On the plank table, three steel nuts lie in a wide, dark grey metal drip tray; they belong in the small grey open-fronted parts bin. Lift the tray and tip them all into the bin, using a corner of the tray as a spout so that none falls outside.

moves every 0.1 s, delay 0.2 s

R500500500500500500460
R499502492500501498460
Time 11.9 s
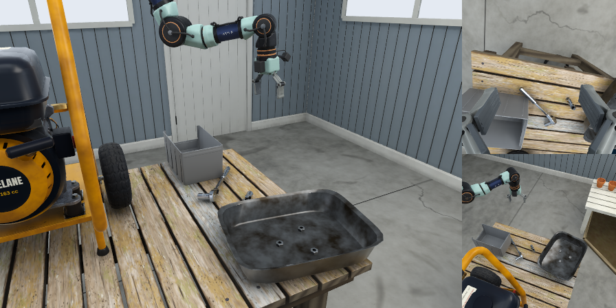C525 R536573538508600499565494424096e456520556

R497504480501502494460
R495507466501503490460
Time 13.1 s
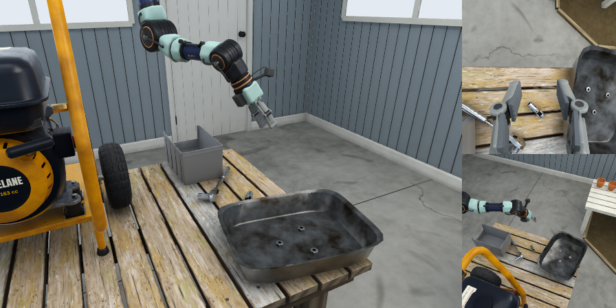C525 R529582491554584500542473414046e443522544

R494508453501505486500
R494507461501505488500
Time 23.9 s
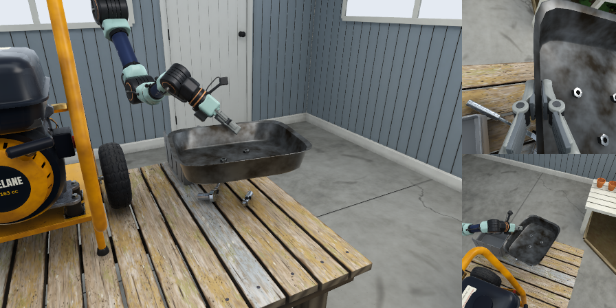C525 R503588500575566496525466409006e419570559

B470491500
B481495500
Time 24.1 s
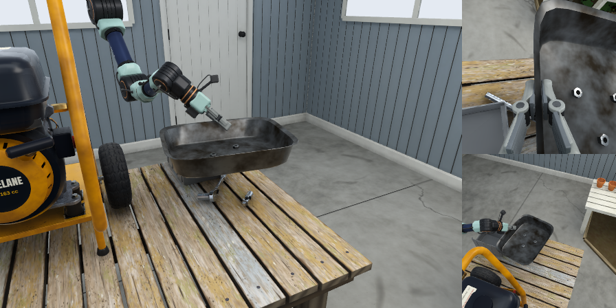C525 R496588507575566496525466409006e411570567

hold
hold
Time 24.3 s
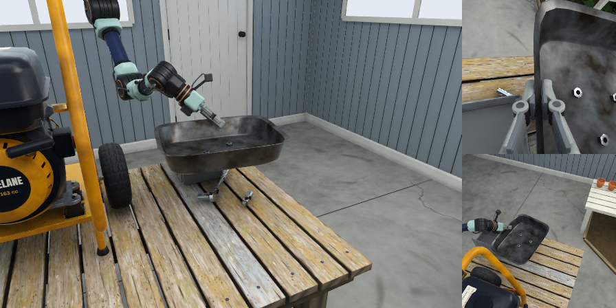C525 R492588512575566496525466409006e406570573

hold
hold
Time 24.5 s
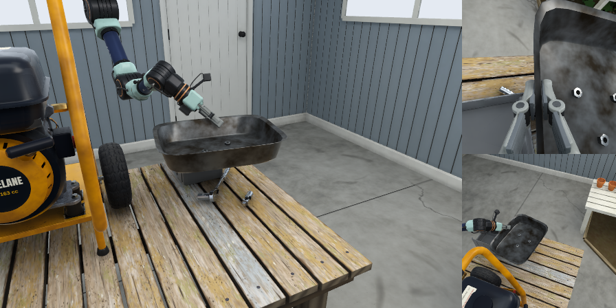C525 R492588513575566496525466409006e405570574

hold
hold
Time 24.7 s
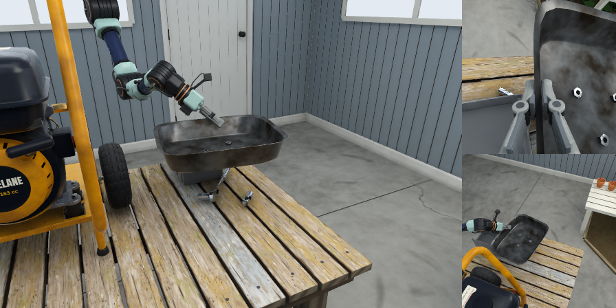C525 R492588512575566496525466409006e405570574

R498498500
R488492501496500501500
R476486501493500503500
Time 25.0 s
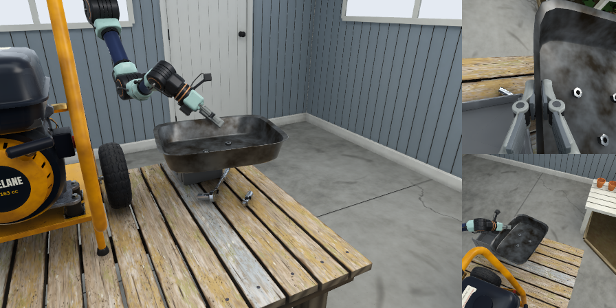C525 R492588512575566496525466409006e405570574

R464483502490500505500
R456484504487500507500
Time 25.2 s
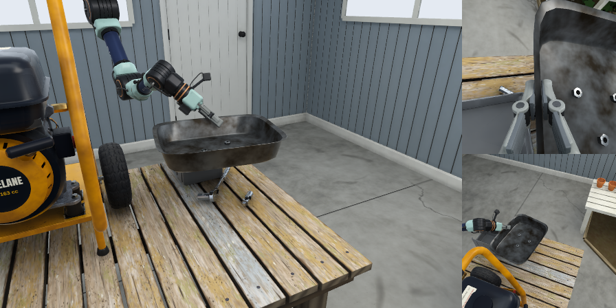C525 R490587513574567495525465410006e404571575

R451486506484501509500
R451490508483500511500
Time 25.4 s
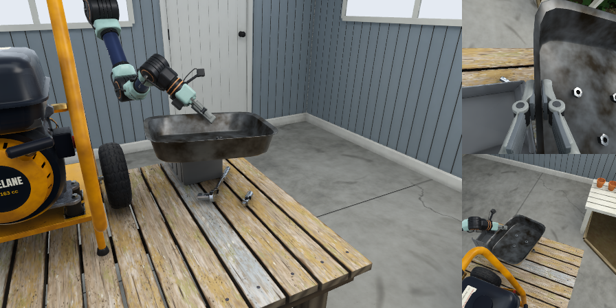C525 R483583513572569491526461412006e402574576

R454496509483500511500
R457500509483500511500
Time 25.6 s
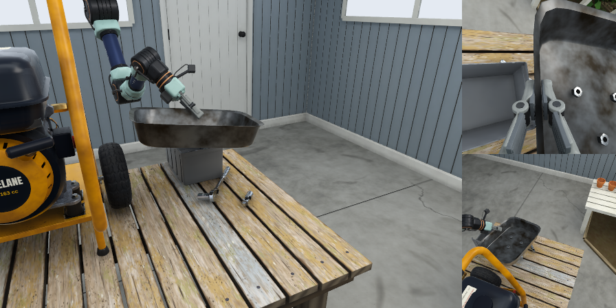C525 R473580514567572482528453416006e398577580

R457503510483500512500
R459504510484500512500
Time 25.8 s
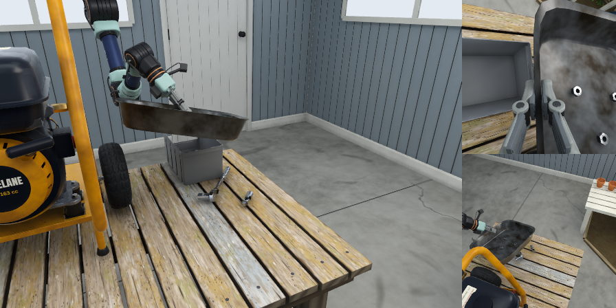C525 R463579516562574474531446422006e394580584

R464506510484500511500
R469507510485501509500
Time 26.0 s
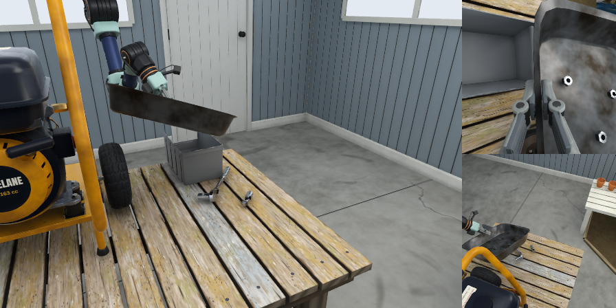C525 R454580519555575465536440428006e391583590

R476507508487502507500
R483505505490502505500
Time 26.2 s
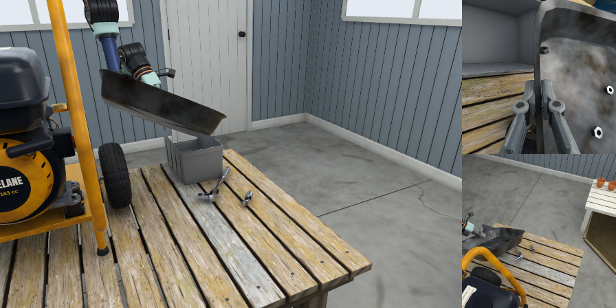C525 R446581521549575456540436435006e387586596

R491503502
R497500500497500501500
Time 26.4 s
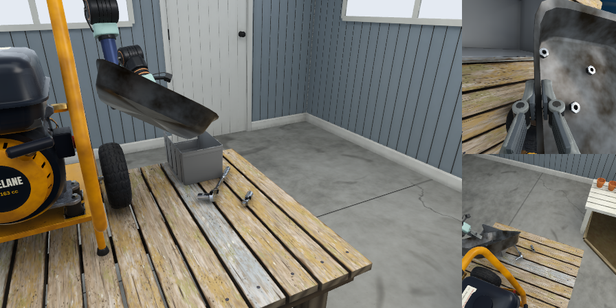C525 R441582523545574449543432440006e383588602

hold
hold
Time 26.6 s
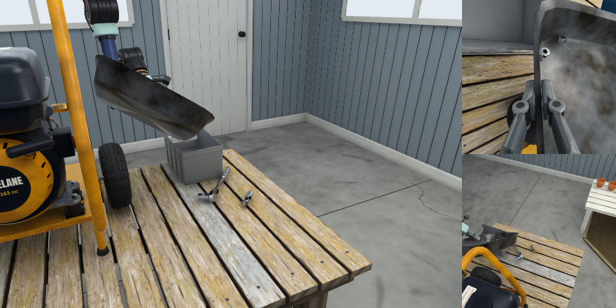C525 R439584523543573446544432442006e382589605

hold
hold
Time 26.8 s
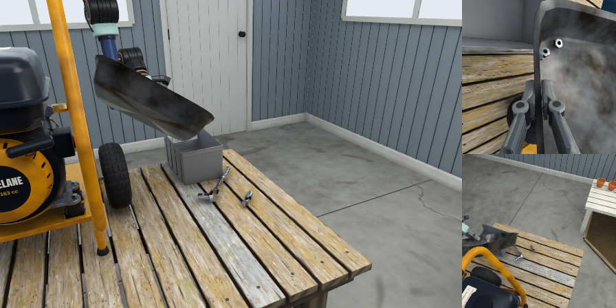C525 R439583523542573446544432442006e382589605

R500498502495501500500
R500497504491502502500
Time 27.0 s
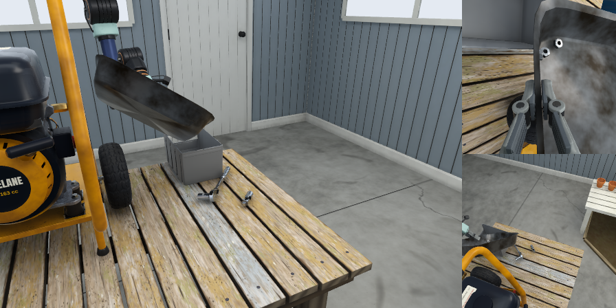C525 R439583523542573446544432442006e382589605

R501498508488503503500
R502500508487502502500
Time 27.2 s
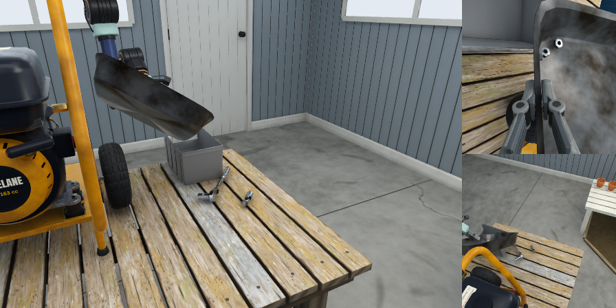C525 R439583524541571443544430444006e381589605

R501502509487502502500
R500504509487503502500
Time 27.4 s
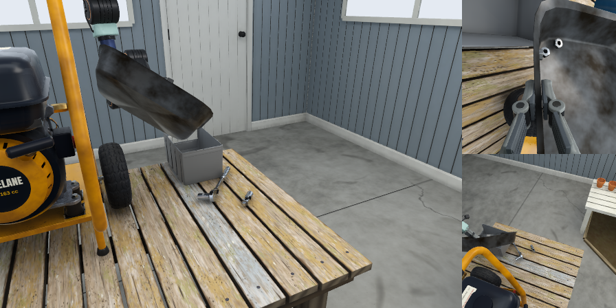C525 R439583525538567436544427449006e380590609

R501505510486503502500
R501507510486502502500
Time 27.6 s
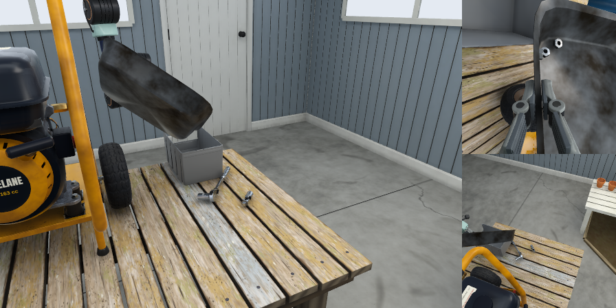C525 R439584527535562430545423455006e377590614

R500509509487501502500
R500509507488501502500
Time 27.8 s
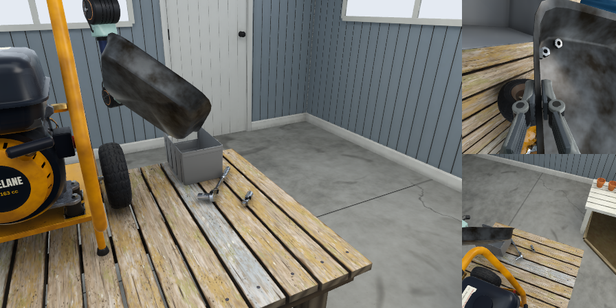C525 R439585529532555423545419462006e373591619

R501509507487501503500
R502508508488501504500
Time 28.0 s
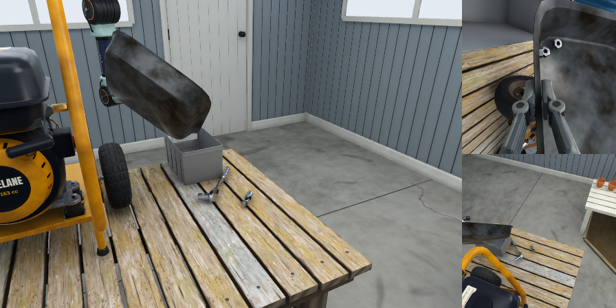C525 R439587531531548418545417468006e369591622

R502508507489500504500
R502507505489500504500
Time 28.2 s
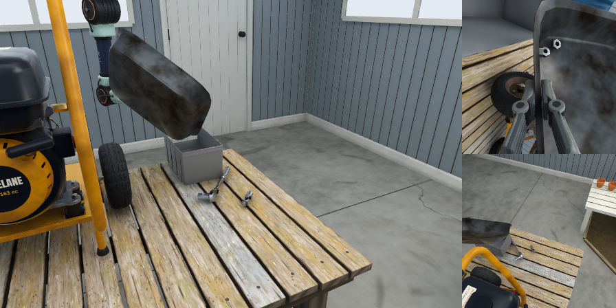C525 R440589533529541413547415475006e365590625

R502505505490499505500
R503502505491499506500
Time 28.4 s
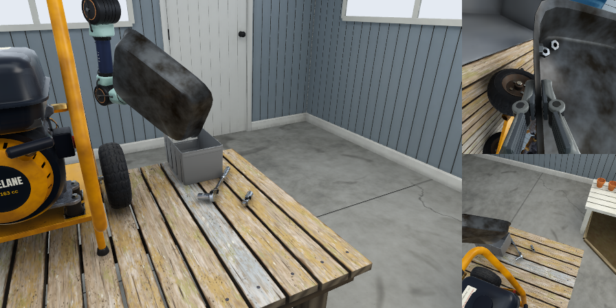C525 R440591534527534410549415482006e362590626

R503501504491499506500
R503501504491500505500
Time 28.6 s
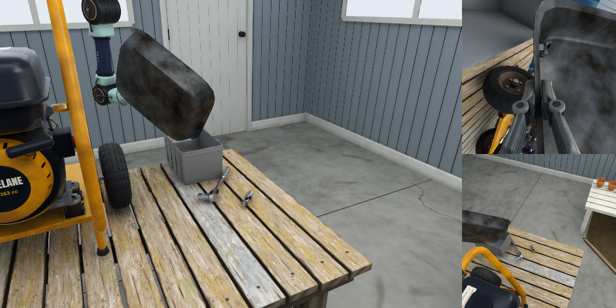C525 R441592535526529408552416488006e361590626

R503500503491500505500
R503499503492500505500
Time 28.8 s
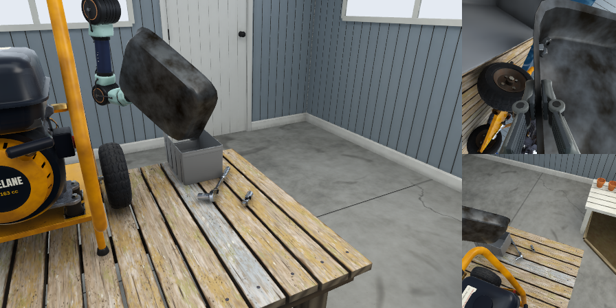C525 R441592536526524406556417494006e360590626

R503498503493499505500
R503498504493499504500
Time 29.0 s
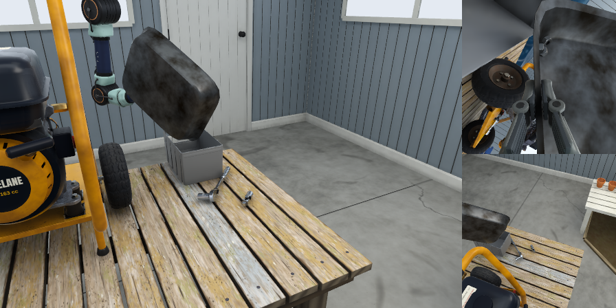C525 R442592537525519405559419499006e359590626

R503498504492500504500
R503498504492500505500
